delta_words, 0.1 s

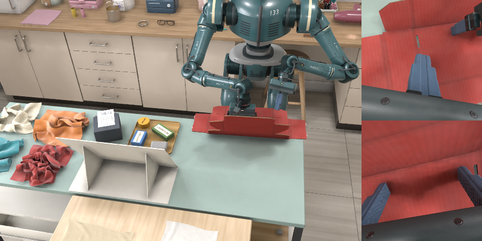R 197 1255 1344, -4 97 -23, -98 0 18, 100. L 360 1173 1387, -28 79 -54, -86 5 51, 0. Base. Camera 1273, -4 66 75, 100 6 0

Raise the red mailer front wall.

R left 2 down 10 away 10 ccw 1 L right 0
